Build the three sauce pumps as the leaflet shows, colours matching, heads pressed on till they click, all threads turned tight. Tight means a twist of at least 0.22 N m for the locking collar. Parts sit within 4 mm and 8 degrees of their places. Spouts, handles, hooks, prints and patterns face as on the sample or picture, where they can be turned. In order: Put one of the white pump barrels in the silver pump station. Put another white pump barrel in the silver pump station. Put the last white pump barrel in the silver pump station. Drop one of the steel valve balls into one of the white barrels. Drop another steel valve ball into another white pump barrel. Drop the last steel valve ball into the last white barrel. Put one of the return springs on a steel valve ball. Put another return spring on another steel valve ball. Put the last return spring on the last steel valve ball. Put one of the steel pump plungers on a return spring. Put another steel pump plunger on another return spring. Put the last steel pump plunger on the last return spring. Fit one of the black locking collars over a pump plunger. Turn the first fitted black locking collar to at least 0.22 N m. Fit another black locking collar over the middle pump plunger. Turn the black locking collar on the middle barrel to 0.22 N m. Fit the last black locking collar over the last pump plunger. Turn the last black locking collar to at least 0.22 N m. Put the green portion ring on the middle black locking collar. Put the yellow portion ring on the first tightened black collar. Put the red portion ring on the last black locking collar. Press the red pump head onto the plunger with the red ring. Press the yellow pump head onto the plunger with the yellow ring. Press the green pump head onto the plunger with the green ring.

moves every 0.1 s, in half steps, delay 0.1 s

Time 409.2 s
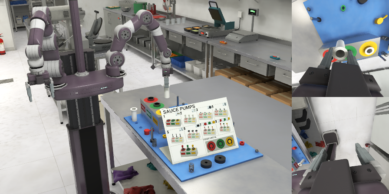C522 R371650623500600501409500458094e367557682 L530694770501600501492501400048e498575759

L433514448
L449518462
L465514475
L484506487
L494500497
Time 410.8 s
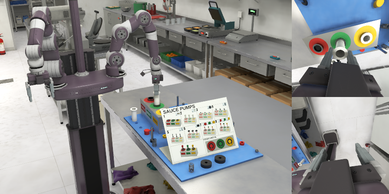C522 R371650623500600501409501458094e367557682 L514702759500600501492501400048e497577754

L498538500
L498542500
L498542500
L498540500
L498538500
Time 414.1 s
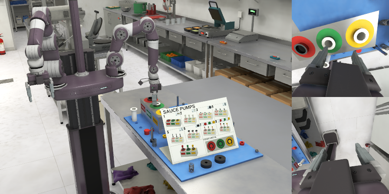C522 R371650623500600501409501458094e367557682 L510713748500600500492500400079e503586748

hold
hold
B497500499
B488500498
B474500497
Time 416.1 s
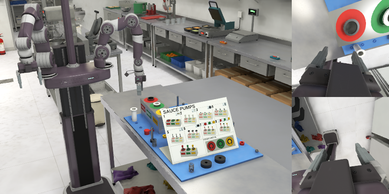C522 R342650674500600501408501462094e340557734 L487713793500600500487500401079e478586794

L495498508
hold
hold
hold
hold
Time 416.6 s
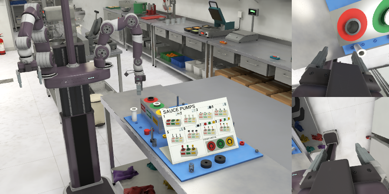C522 R341650675500600501408501462094e340557735 L486713794500600500488500401079e478586794

L495504487
Re500500502 L491510475e517508476
L483516456e521516458
L478524441
L469528430
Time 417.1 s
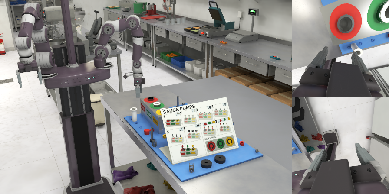C522 R341650675500600501408501462094e340557735 L484716787500600500488500401079e481588789

L464530426
L465528430
L470524439
L477518455
L487512470
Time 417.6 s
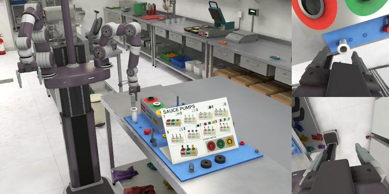C522 R341650675500600501408501462094e340557735 L475723769500600501488501401079e480596768

L494504485
L498500498
hold
hold
hold
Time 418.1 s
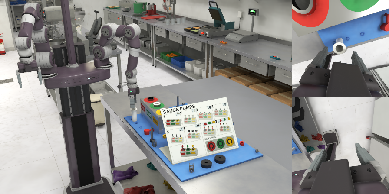C522 R341650675500600501408501462094e340557735 L474725766500600500488500401079e479598764

hold
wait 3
L499508506
L497518508
L497528506
L500532504
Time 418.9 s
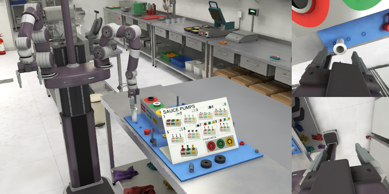C522 R341650675500600501408501462094e340557735 L474727767500600500488500401079e480600764

L500528504
L498518504
L498508502
hold
hold
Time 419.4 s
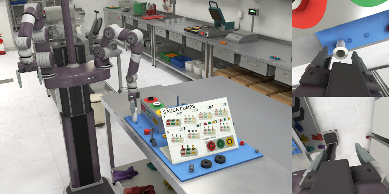C522 R341650675500600501408501462094e340557735 L474733767500600500488500401079e483607763

L500498502500500500464
hold
hold
hold
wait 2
L498482500
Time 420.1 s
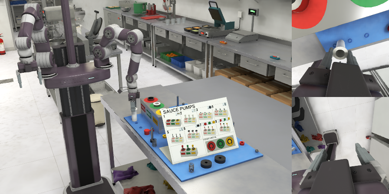C522 R341650675500600501408501462094e340557735 L474733767500600501488501401046e483607763

L500460500
L500434502
L504414504
L513404509
L525402513
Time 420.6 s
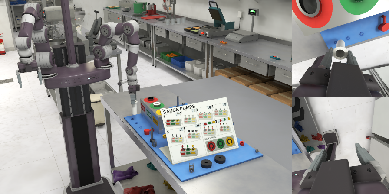C522 R341650675500600501408501462094e340557735 L476717768500600500488500401046e477593767

L542410521
L559422530
L570440544
L579454555
L576474560
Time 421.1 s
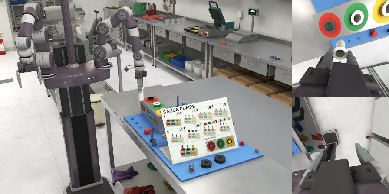C522 R341650675500600501408501462094e340557735 L490696775500600499487499401046e469574780

L570490558
L554504544
L533512528
L515510512500500498500
hold
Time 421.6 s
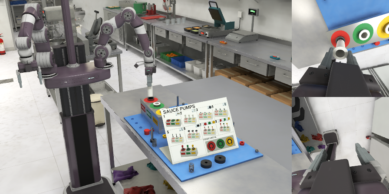C522 R342650675500600501408501462094e340557735 L504696786500600500488500401046e474575789

hold
hold
L498498502
hold
L500504502
L498512504
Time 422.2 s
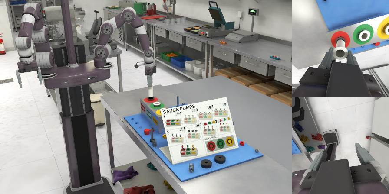C522 R341650675500600501408501462094e340557735 L504696786500600500488500401046e475576789

L498518504
L498516502
L498516500
L498520500
L498528500
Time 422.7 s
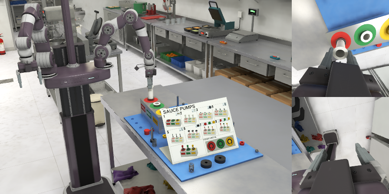C522 R341650675500600501408501462094e340557735 L504701786500600500488500401046e478579789

L498536498
L498540498
L498542500
L498542502
L498540500
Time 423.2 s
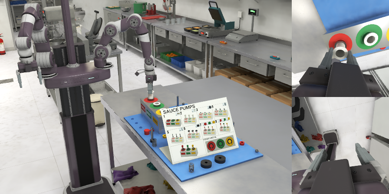C522 R341650675500600501408501462094e340557735 L504711786500600500488500401046e484587788

L498536500
L498528502
L498516502
L498506500
hold
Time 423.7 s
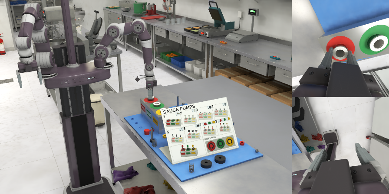C522 R342650675500600501408501462094e340557735 L505720786500600500488500401046e489595788

hold
hold
L496500502500500500518
hold
hold
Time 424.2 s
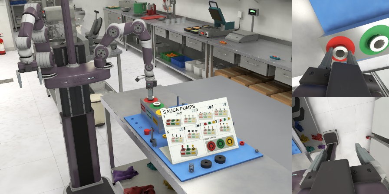C522 R341650675500600501408501462094e340557735 L504721786500600500488500401060e489595788

L500498500
L500486500
L498468502500502496500
L517458512499504492500
L549458527499504490497
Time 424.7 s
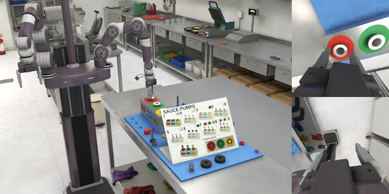C522 R342650675500600501408501462094e340557735 L505717786502600500486500401064e488592788

L574472542499506490500
L585492551499506488495
L593508556497506488492
L594518558497506488500
L594524560499506486497
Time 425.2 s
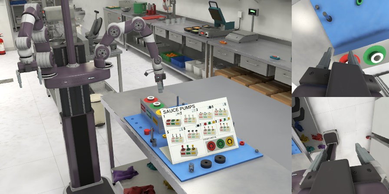C522 R341650675500600501408501462094e340557735 L527713798512599497481499402053e489592797

L592528560499504486500
L590528560499504486500
L590530560497506486500
L588532560497506486500
L586536559497504486500
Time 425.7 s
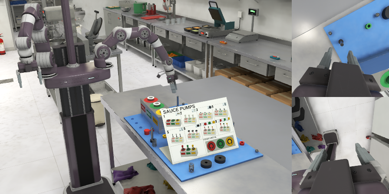C522 R342650675500600501408501462094e340557735 L552722814523597493476499403050e497609808

L573550552497504486500
L549570535497506486500
L526574519499506486500
L509560507499504488500
L500534500
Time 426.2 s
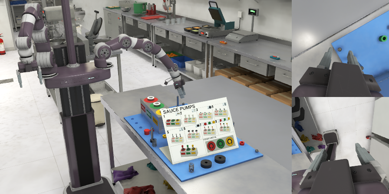C522 R342649675500600501408501462094e340557735 L567738824533594489471499404050e500633816

L496514500
hold
hold
hold
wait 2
L496496498
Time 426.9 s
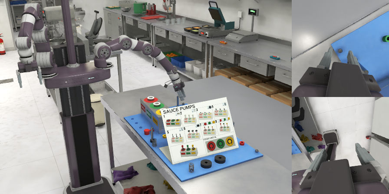C522 R342650675500600501408501462094e340557735 L567741824535593489470500404050e500638816

hold
hold
hold
L500510496
L503522494
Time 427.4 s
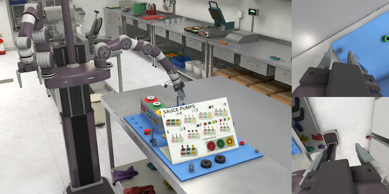C522 R341650675500600501408501462094e340557735 L567741824535593489471500404050e500638816

L502536496
L500544498
L498538500
L498526500
hold
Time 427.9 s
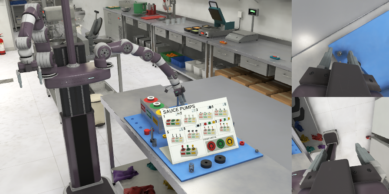C522 R342650675500600501408501462094e340557735 L568751823535593489470500404050e500648815

L498500500
hold
L498498500500500498465
hold
hold
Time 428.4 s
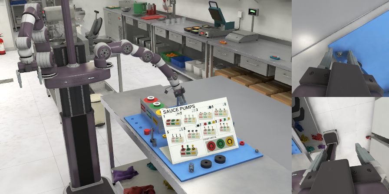C522 R341650675500600501408501462094e340557735 L568752823536593489470500404032e499650815

hold
hold
L498498500500500500495
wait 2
L498480500500500502500
L496460500501500506500
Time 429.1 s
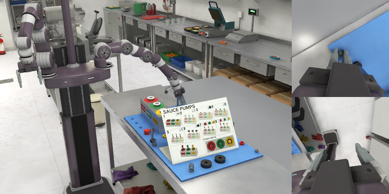C522 R341650675500600501408501462094e340557735 L568752823536593489470500404018e499650815

L492434499503500508500
L484414498503500510500
L466404494503500510500
L449406489503500512500
L432420481503500512500
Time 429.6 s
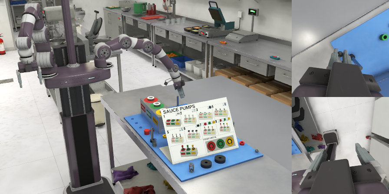C522 R342650675500600501408500462094e340557735 L565735823529595491471501404018e501630814

L416438473503500512500
L411450463503500512500
L410458452503502514500
L412464442503502514500
L414466437503500512500
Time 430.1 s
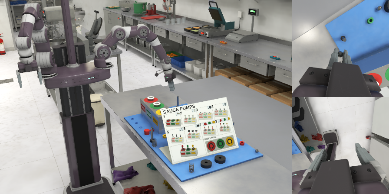C522 R341650675500600501408500462094e340557735 L544718814520598495471501404018e494605809

L416470435503500512500
L417474433501500512500
L417482433501500512500
L419490433503500512500
L422506441503500512500
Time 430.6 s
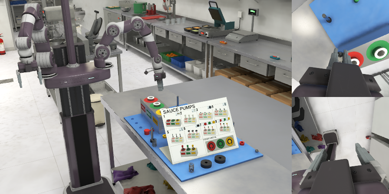C522 R341650675500600501408500462094e340557735 L522711797510600497471500404018e486591797

L427520450501500512500
L445520464501500510500
L464514478501500506500
L479508492
L492502499
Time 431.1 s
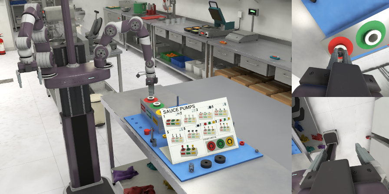C522 R341650675500600501408501462094e340557735 L506715785501600500471500404018e485591788

hold
hold
hold
hold
L500506502
L502514504
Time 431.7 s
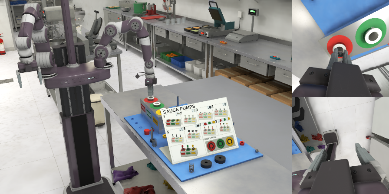C522 R341650675500600501408501462094e340557735 L505715785500600500471500404018e485591787

L502514504
L500512502
L498506502500500500500
hold
hold
